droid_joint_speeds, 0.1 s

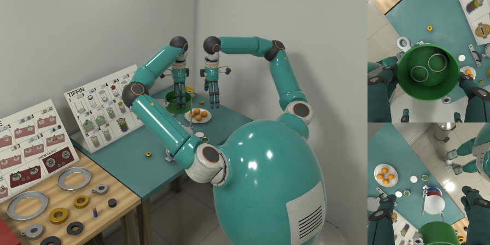R joints 130 57 -72 102 120 -101 -76, 403 -78 1142, -1 -1 -100, -90 43 0, 126, tips 0 -76 146, 12 74 147, -12 74 146. L joints 132 50 -74 89 -63 103 45, 451 57 1159, 1 1 -100, 90 -44 1, 109, tips 0 63 147, 12 -63 148, -12 -63 148. Torso joints 439. Base. Camera -633 823 1945, 66 -49 -57, -59 -81 0

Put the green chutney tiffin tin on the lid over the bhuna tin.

[0.00, 0.01, 0.00, 0.01, 0.00, 0.00, 0.00, 0.00, 0.000, 0.000, 0.000, 0.000, 0.000, 0.000, 0.000, 0.000, 0.000, 0.03, 0.00, 0.02, 0.06, 0.04, 0.00, 0.08, 0.26, 0.000, 0.000, 0.000, 0.000, 0.000, 0.000, 0.000, 0.000, 0.000, 0.000, 0.000, 0.000, 0.00]
